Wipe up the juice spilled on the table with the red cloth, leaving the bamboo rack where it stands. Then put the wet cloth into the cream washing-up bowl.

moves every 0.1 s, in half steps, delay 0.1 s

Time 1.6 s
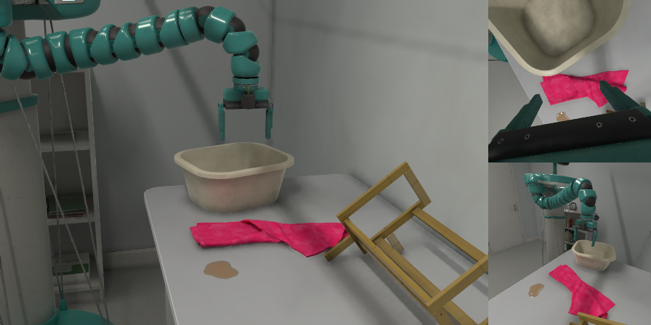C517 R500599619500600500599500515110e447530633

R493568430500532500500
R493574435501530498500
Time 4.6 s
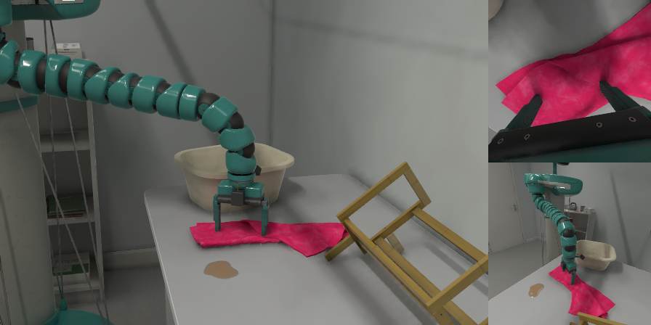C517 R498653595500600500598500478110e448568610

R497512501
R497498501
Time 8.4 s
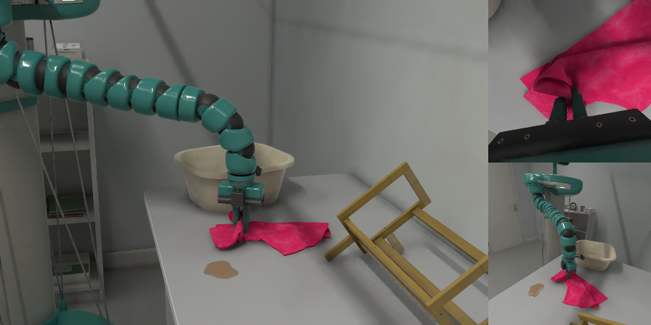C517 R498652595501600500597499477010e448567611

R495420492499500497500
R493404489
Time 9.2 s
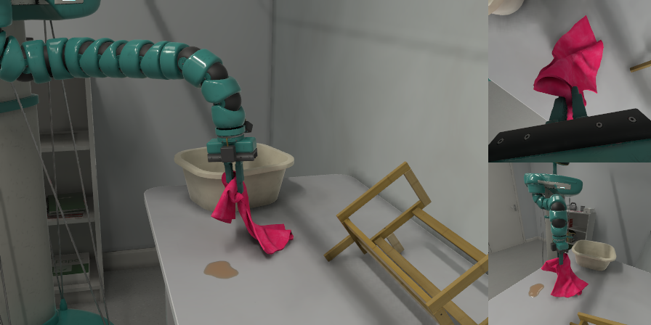C517 R494620577513599496596486477010e439544609

R473534421491500485500
R477556437489500487500e472544476
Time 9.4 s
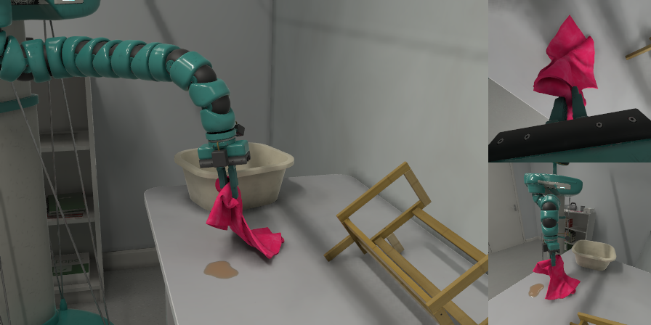C517 R491623568518598494596481478010e436546604

R484570457492500490500
R489576472494500494500
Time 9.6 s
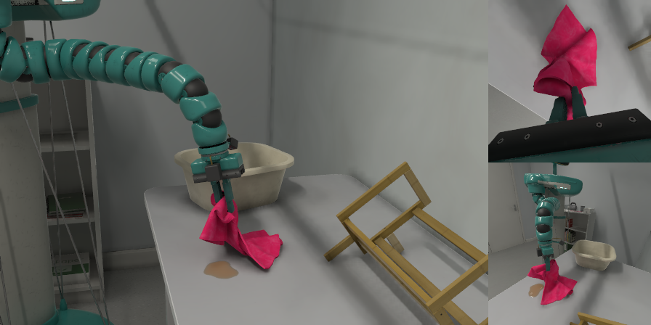C517 R489631562521597491595477478010e434552602

R497574486496500495500
R495572492499500495500
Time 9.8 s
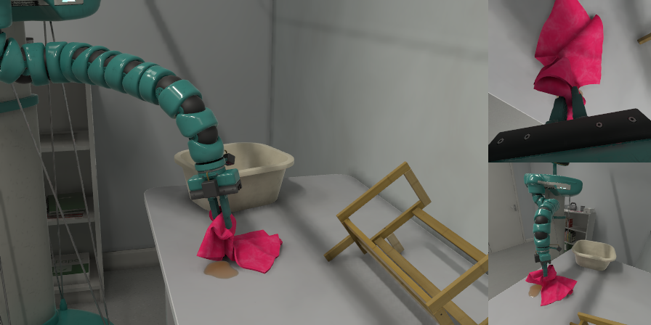C517 R488640561522597490595476479010e434556600

R497558493
R498546496
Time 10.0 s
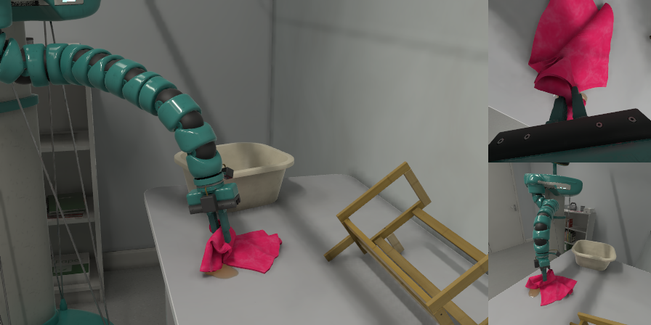C517 R488647559524597490594475479010e434559598

R500526500
R499510502498500499500
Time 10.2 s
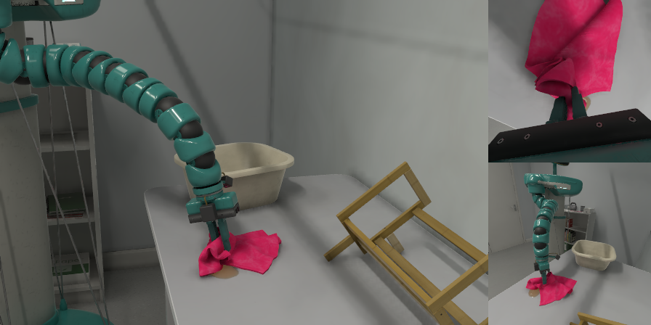C517 R488649559524597490594474479010e435560597

hold
R500506500498500499500
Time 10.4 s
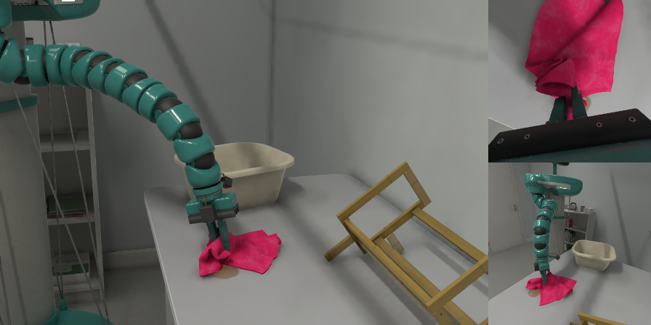C517 R488649559524597489594474479010e434560597

R504506498
R517504487
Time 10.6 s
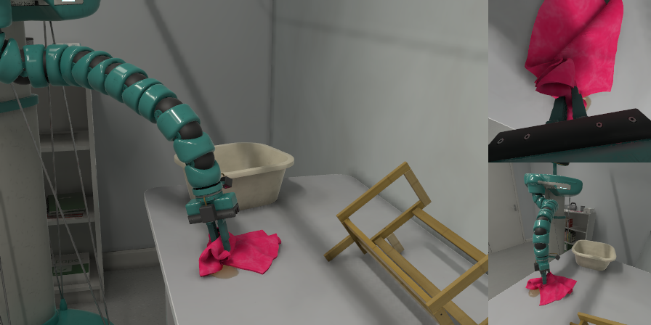C517 R488649559524596489594474479010e434560597

R534502471499500497500
R537504459498500496500
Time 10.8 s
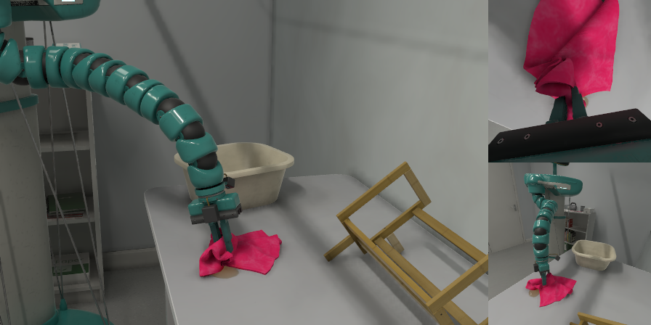C517 R492649556524596489594474479010e437563594

R533502454
R525500447497500498500
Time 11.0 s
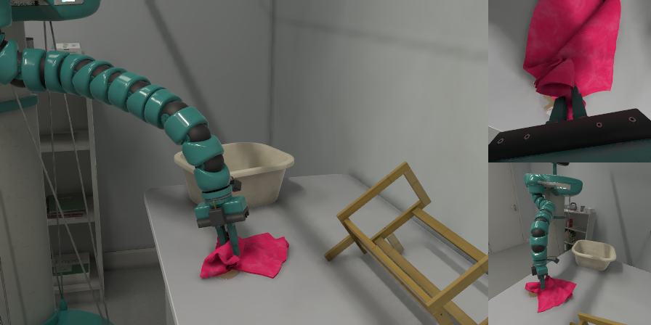C517 R495649551524596488594474479010e438566590

R513502445
R498502445498500499500
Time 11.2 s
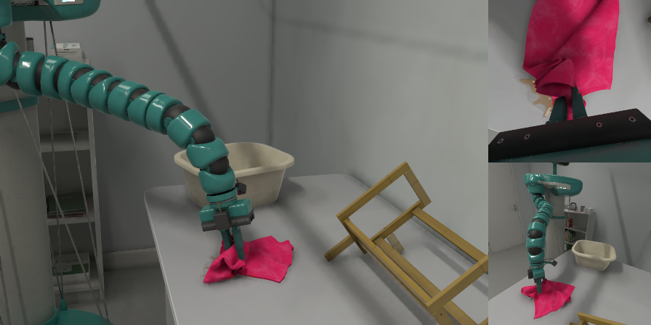C517 R497649545524596488594474479010e438569584

R483502447498500499500
R467502454
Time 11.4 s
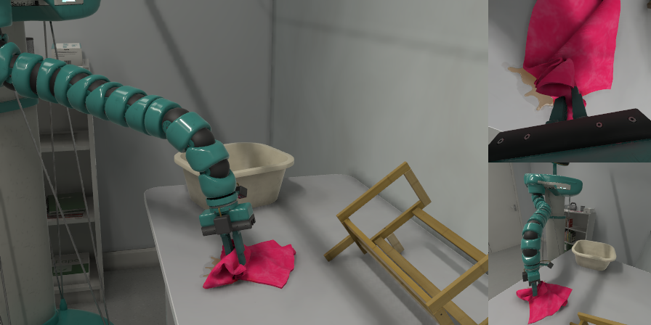C517 R496649540524596488594474479010e437570579

R454502465497500501500
R446502486496500502500
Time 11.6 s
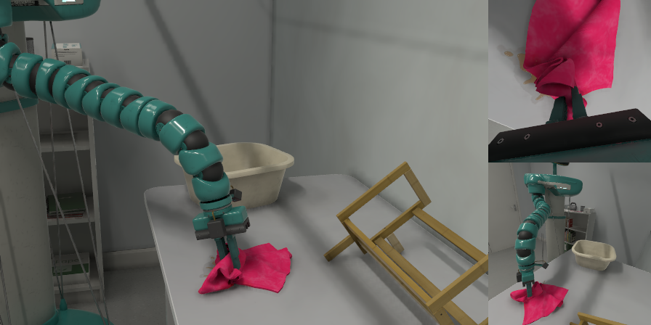C517 R491649535524596487594473479010e434570578

R442500502
R445502521
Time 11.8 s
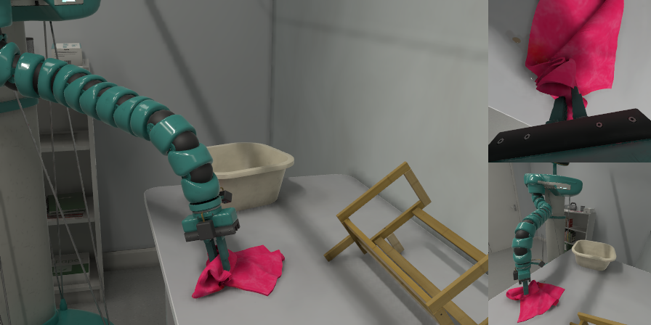C517 R485649535524596486594473479010e431569580

R449504534
R457504544499500502500
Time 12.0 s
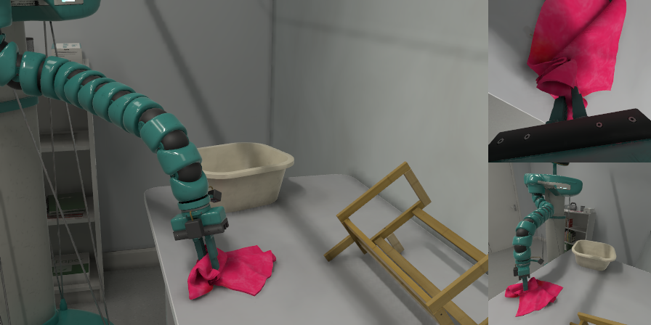C517 R480649538525596486594473479010e428567585

R408524463478506513500
R369546415468510522500
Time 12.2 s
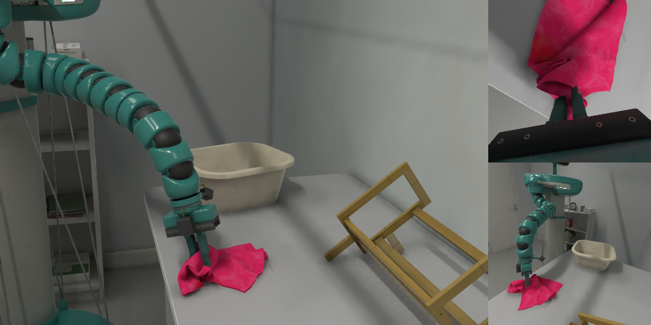C517 R472650536522595479594474479010e426565587

R426554544503500518500
R503502499502500501500
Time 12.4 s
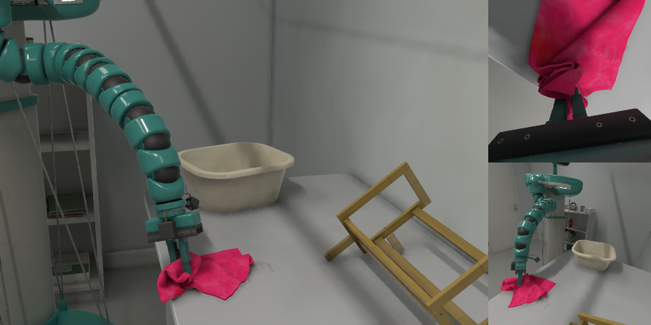C517 R467650533519595474595475480010e425559585

R499506495500502500500
hold
